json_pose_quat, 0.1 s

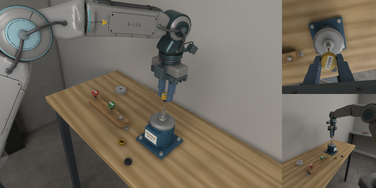R 286 -498 1070, -1 -2 -100, -87 -49 1, 28. Base. Camera -243 -315 1437, 82 -16 -55, -15 -99 5
{"arm": {"position": [0.286, -0.498, 1.070], "rotation": [0.009, 0.862, -0.507, 0.001], "gripper": 0.028}, "base": [0.000, 0.000, 0.000]}

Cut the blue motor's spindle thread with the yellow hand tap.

{"arm": {"position": [0.287, -0.499, 1.071], "rotation": [0.011, 0.906, -0.422, 0.005], "gripper": 0.038}}
